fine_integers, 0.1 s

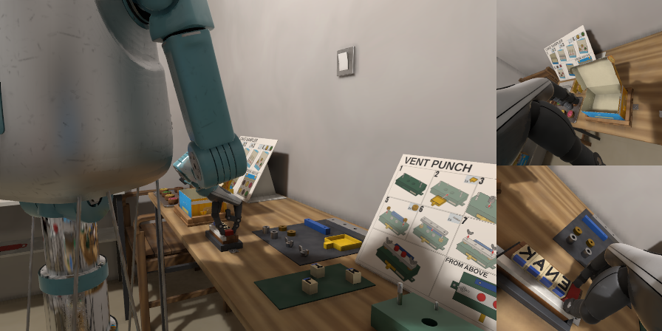R 378 -171 51, 1 -1 -100, 70 -72 1, 10, tips 15 29 124, 17 63 125, 6 45 63. L 402 69 342, 0 0 -100, -100 0 0, 96, tips 15 12 123, 21 -106 124, 4 -106 125. Base. Camera -504 -581 370, 92 36 -14, 36 -93 -2
37765,-17067,5103,29038,11742,89,988,1498,2893,12357,1701,6261,12481,637,4500,6256,40205,6853,34224,-22209,22205,-25,9600,1518,1197,12310,2120,-10565,12424,410,-10618,12530,0,0,0

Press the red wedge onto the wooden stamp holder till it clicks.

37763,-17076,4300,29050,11800,-40,0,1885,5866,11234,2025,3499,11199,632,4453,6327,40401,6821,34157,-22222,22213,1,9600,1518,1197,12310,2120,-10565,12424,410,-10618,12530,13,5,2
